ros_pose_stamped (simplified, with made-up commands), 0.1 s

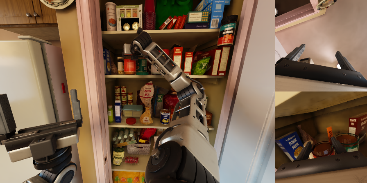R 330 -633 1411, 64 -77 -8, -77 -64 0, 66. L 332 -193 1257, 0 0 100, 67 75 0, 103. Camera 73 -88 1310, 34 -92 -21, -94 -35 0
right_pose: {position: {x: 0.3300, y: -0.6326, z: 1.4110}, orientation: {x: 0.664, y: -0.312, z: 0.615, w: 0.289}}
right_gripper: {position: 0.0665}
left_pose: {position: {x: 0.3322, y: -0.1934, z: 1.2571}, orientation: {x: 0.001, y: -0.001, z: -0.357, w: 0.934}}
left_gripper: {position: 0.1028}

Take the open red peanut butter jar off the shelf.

right_pose: {position: {x: 0.3241, y: -0.6231, z: 1.4269}, orientation: {x: 0.663, y: -0.307, z: 0.618, w: 0.288}}
right_gripper: {position: 0.0564}
left_pose: {position: {x: 0.3319, y: -0.1924, z: 1.2621}, orientation: {x: 0.001, y: -0.001, z: -0.356, w: 0.934}}
